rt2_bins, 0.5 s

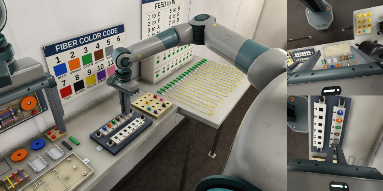R 627 -169 53, 0 0 -100, 100 2 0, 11. L 453 260 317, 0 0 -100, 0 100 0, 128. Base. Camera 98 319 627, 54 -63 -56, -76 -65 0

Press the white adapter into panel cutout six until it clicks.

0 127 128 124 128 128 128 254 128 128 128 128 128 128 0 128 128 128
